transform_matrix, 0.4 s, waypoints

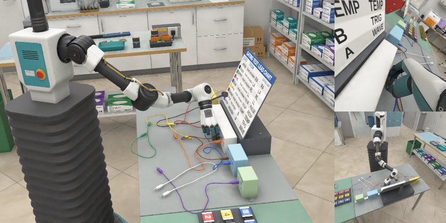R 235 -693 38, 4 -10 -99, -89 -46 0, 5, tips 13 36 124, 24 58 125, 6 55 125, -10 41 57, -21 41 52. Base. Camera -1304 -1154 969, 82 37 -44, 39 -92 -6
matrix: 0.457 -0.888 0.045 0.235 -0.883 -0.459 -0.097 -0.693 0.107 0.005 -0.994 0.038; gripper: 0.005; thumb: 0.013 0.036 0.124; index: 0.024 0.058 0.125; middle: 0.006 0.055 0.125; ring: -0.010 0.041 0.057; little: -0.021 0.041 0.052
base: 0.000 0.000 0.000

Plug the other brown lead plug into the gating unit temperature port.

matrix: 0.464 -0.884 0.056 0.243 -0.877 -0.468 -0.107 -0.700 0.121 0.001 -0.993 0.039; gripper: 0.000; thumb: 0.019 0.067 0.110; index: 0.021 0.042 0.119; middle: 0.005 0.040 0.118; ring: -0.010 0.043 0.056; little: -0.022 0.042 0.051
